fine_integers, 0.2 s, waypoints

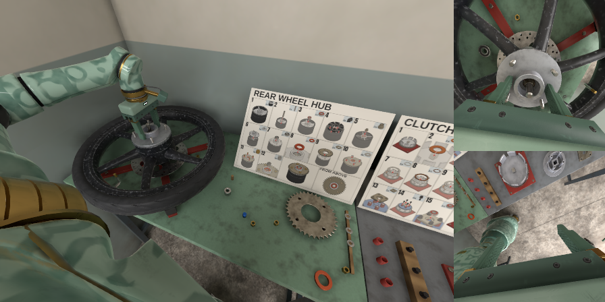R 313 -477 341, 1 1 -100, 1 -100 -1, 110. L 387 541 159, -1 0 -100, -97 -23 1, 67. Base. Head 35 45. Camera 152 47 529, 58 41 -71, 57 -82 0
31318,-47680,34119,-31363,-104,-147,11000,38736,54099,15875,24580,-19526,-117,6661,0,0,0,6097,7846

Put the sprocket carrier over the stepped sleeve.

31336,-47672,34111,-31359,-105,-141,11000,38773,54105,15876,24582,-19537,-136,7161,3,-11,0,6069,7856
